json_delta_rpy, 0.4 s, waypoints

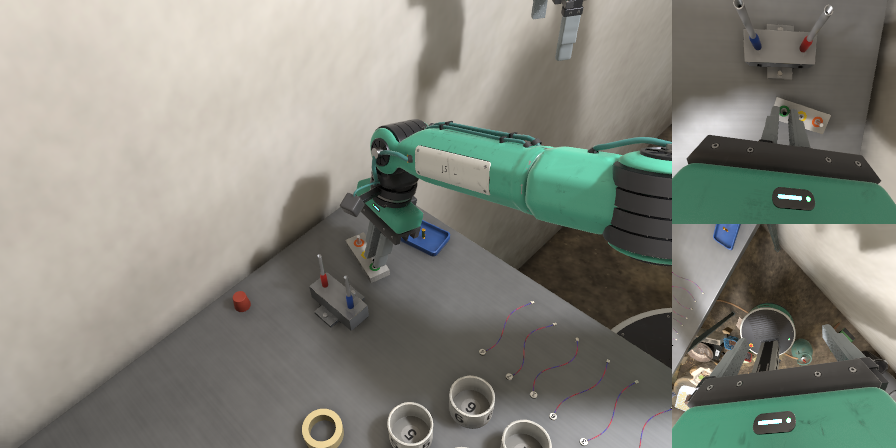R 435 -249 299, 0 0 -100, 0 -100 0, 110. L 740 -67 43, 26 14 -96, 50 -87 1, 15. Camera 765 568 818, 3 -68 -73, -99 7 -11

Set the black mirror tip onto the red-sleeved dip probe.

{"right": {"position": {"x": -0.1, "y": -0.1, "z": -0.1}}, "left": {"position": {"x": -0.3, "y": -0.5, "z": -12.2}, "rotation": {"roll": 0.1, "pitch": 0.0, "yaw": 0.0}}}
